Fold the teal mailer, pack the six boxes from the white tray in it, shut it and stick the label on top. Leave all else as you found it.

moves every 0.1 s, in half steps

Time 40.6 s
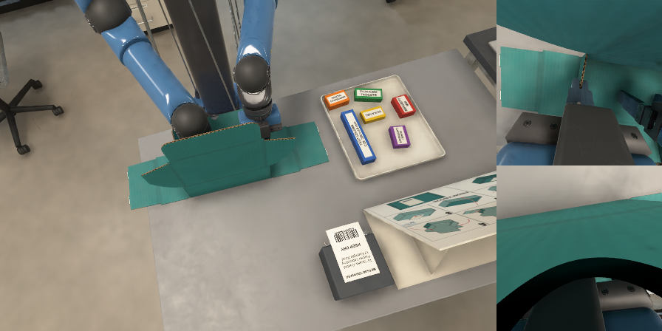C564 R453700343500600499403500474080e406622404 L490690347507595468402500480003e494627444

R491482505502504501460
R496452505500504500460
R496430509500502500460
R489420519500502500500
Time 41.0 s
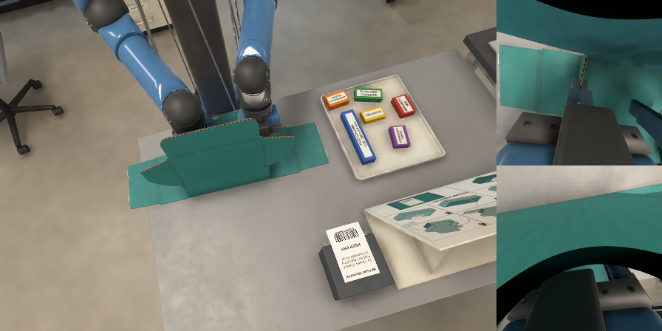C564 R451689345500600500403500476066e403624408 L490690347507595469402500480002e494627445

R478416525500502500460
R454430534502500501460
R432450540502500501460
R422468542502502501470
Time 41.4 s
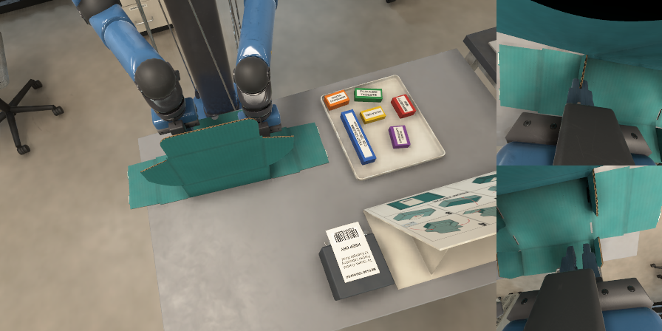C564 R440675353500600500403500477008e396626417 L490690347506595469402500480002e494627445

R426484539
R446506528
R468524517
R486526507
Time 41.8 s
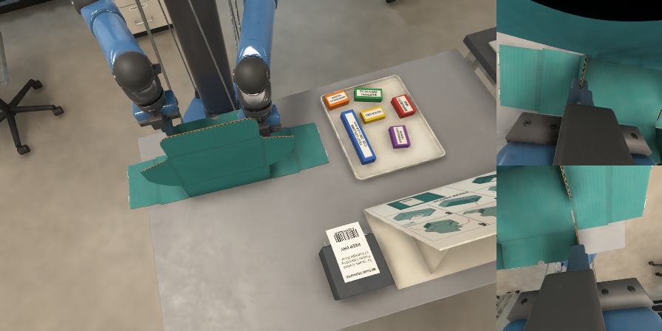C564 R430677359500600500403500477000e389627426 L490690347506595469402500480002e494627444

R496520498
R504512482
R508506468
R508508462
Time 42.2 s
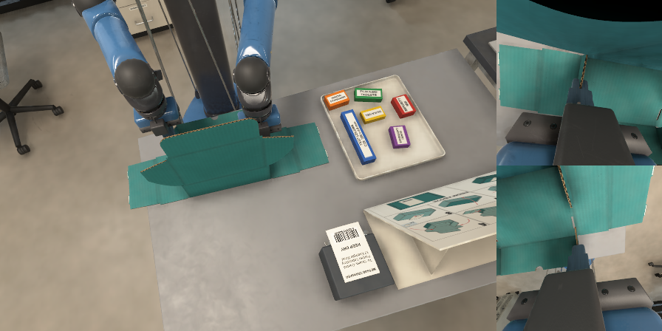C564 R430678354500600500403500477000e390627424 L490690347506595469402500480002e494627444

R507510464
R506512468
R506514468
R507516470
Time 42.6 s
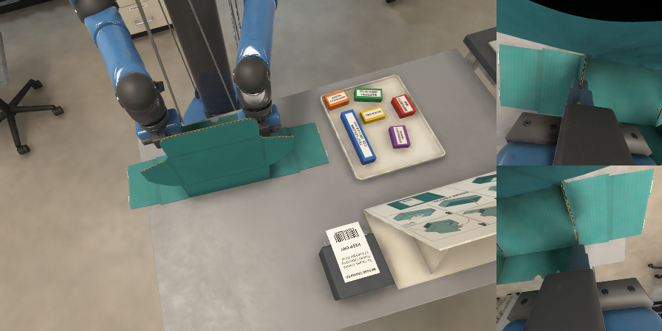C564 R432680347500600500403500477000e394626417 L490690347506595469402500480002e494627444

R507518470
R507520470
R506522472
R505524474
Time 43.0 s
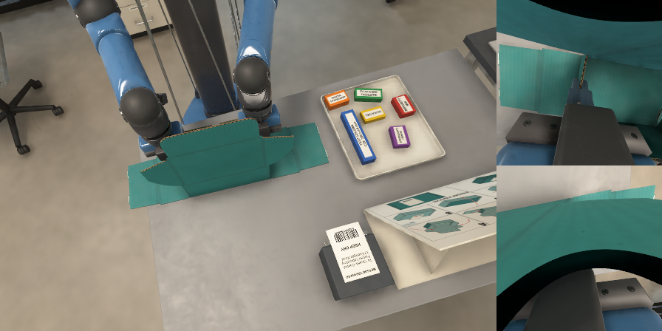C564 R434683341500600500403500477000e396625412 L490690347506595469402500480002e494627444

R504526476
R502518486
R500512496
hold
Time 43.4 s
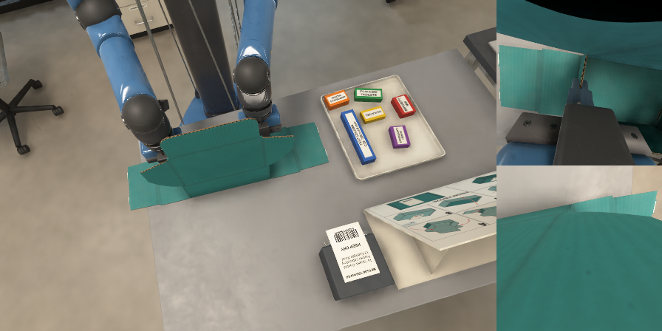C564 R434685338500600500403500477000e398624409 L490690347506595469402500480002e494627444

hold
L499502497500500500500
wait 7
L501502498500500500531
hold
hold
hold
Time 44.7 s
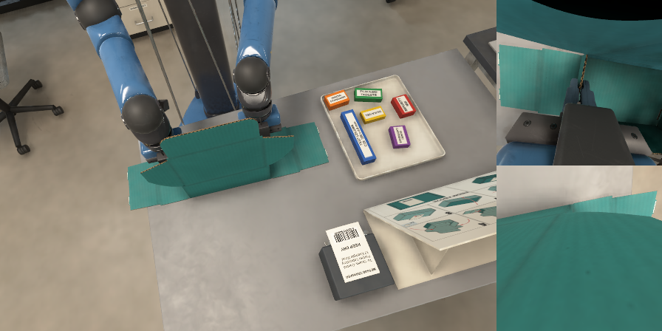C564 R434685338500600500403500477000e398624409 L490690347507595469402500480015e494627444

L499500497
hold
L501502498504500500500
R499516497 L500504504514500502500
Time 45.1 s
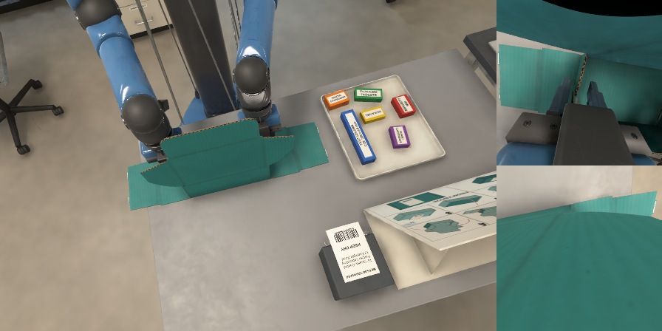C564 R434685338500600500403500477000e398625409 L490690347507595470402500480033e494627444

R499518497 L499506508524500506500
L497504507528498506500
L498500505528498506500
L498500505528498506500
